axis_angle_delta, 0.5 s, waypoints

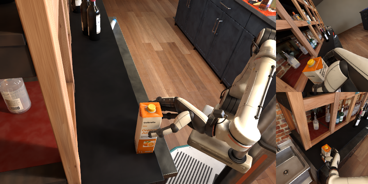R 317 466 91, 72 56 -41, 61 -79 0, 92, tips 22 10 177, 29 123 178, 6 123 178, -18 124 173, -39 127 155. Camera 159 938 681, 31 -66 -68, -86 -51 10

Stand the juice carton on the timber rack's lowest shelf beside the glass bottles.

position: 0.0 0.0 0.0; gripper: 7.5; thumb: 0.0 0.7 0.0; index: 0.0 -1.2 0.0; middle: 0.0 -1.0 0.0; ring: 0.0 -1.1 0.0; little: 0.0 -0.9 0.0
